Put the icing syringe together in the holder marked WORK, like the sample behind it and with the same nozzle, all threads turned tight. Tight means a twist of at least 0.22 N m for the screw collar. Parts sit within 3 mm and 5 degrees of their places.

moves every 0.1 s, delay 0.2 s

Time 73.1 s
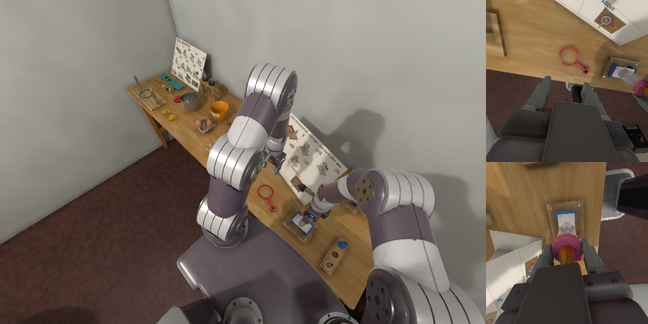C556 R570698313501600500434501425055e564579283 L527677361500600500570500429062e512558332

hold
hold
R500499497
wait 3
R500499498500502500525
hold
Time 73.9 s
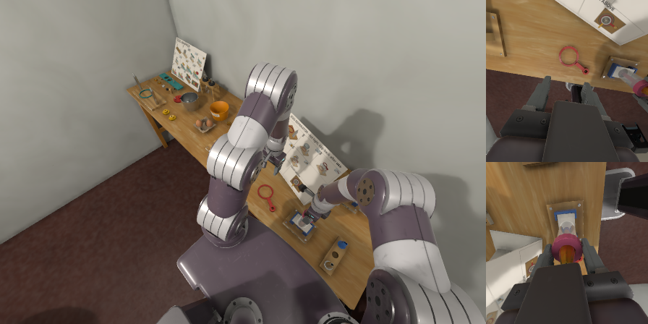C556 R570698313501600501434501425055e564579283 L527677361500600500570500429062e512558332

R500499499500501500500
hold
R500497499
R500491499
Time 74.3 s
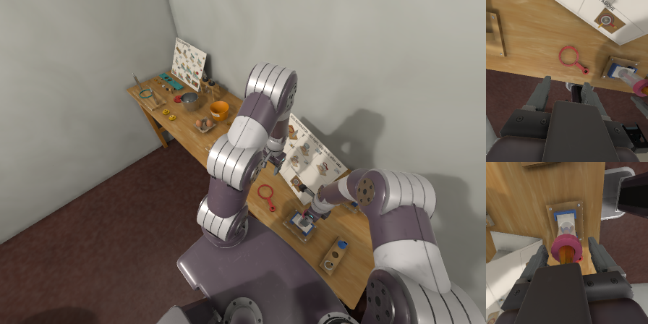C556 R570698313501600501433501426080e564579283 L527677361500600500570500429062e512558332

R500482499
R500471498
R500460498
R500453496
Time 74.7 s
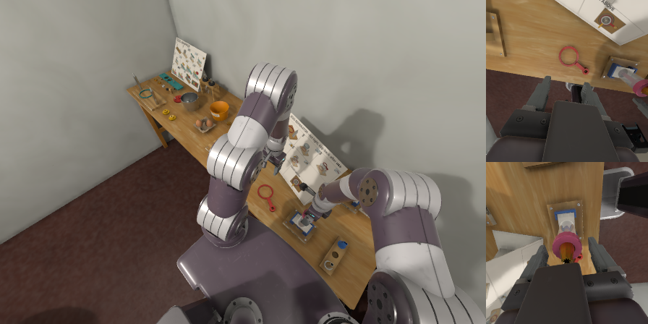C556 R570695312501600501433501426080e563576282 L527677361500600500570500429062e512558332

R499455492
R497461484
R496470480
R496480479
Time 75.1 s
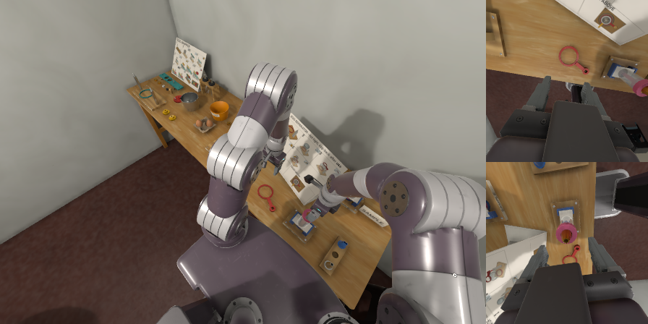C556 R570677311501600501433501426080e562563273 L527677361500600500570500429062e512558332

R496488482
R497494487
R499497492
R500498496
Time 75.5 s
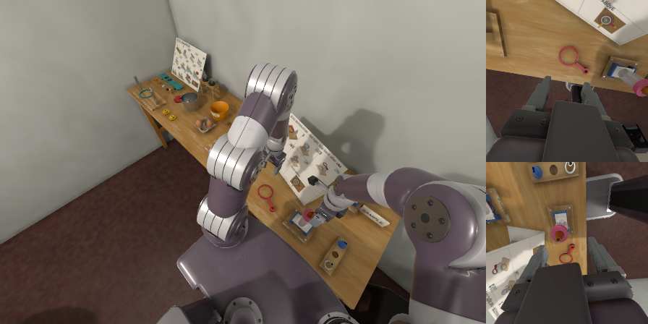C556 R568668304501600501433501426080e560555264 L528677361500600500570500429062e512558333

hold
hold
hold
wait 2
R499500499
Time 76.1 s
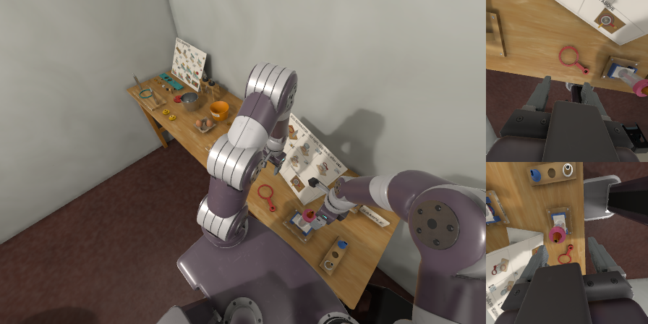C556 R568667302501600501433501426080e560554262 L528677361500600500570500429062e512558332

hold
hold
R500499499
hold
hold
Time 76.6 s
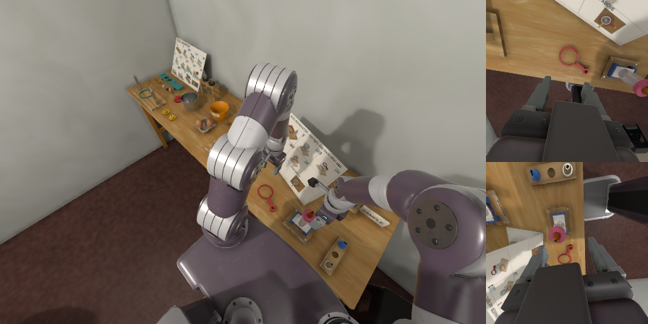C556 R567667302501600501433501426080e560554262 L528677361500600500570500429062e512558332

hold
hold
hold
hold
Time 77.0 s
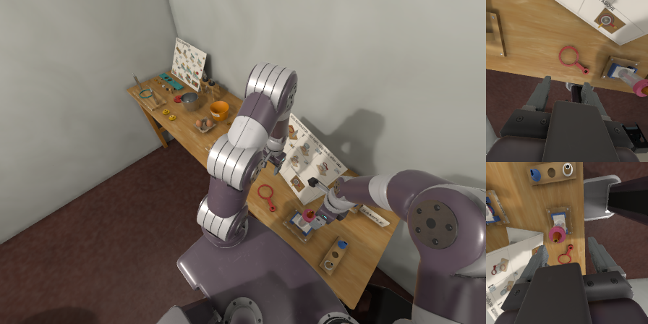C556 R567667302501600501433501426080e560554262 L528677361500600500570500429062e512558332

hold
hold
hold
hold
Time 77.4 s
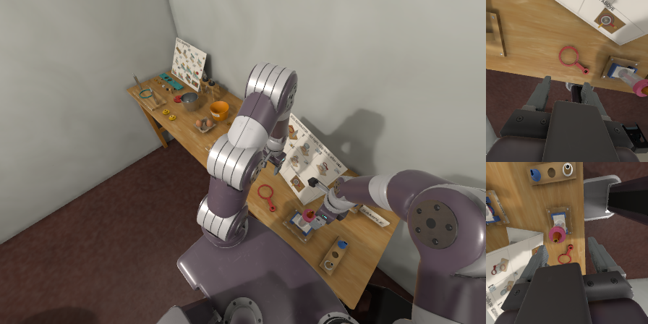C556 R567667302501600501433501426080e560554262 L528677361500600500570500429062e512558332

done
